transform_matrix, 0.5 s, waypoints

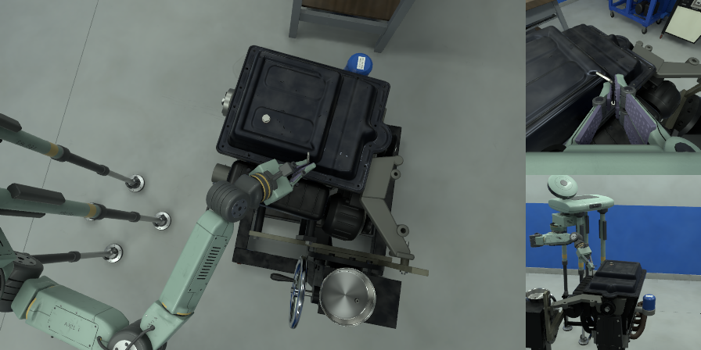R 395 729 1025, 6 81 -58, 100 -8 -1, 4. Camera 476 552 1885, -14 9 -99, 56 83 0
matrix: 0.057 0.996 0.063 0.395 0.582 -0.085 0.809 0.729 0.811 -0.009 -0.585 1.025; gripper: 0.004

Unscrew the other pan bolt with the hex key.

matrix: 0.500 0.519 0.693 0.389 0.304 -0.855 0.420 0.735 0.811 0.001 -0.586 1.026; gripper: 0.000
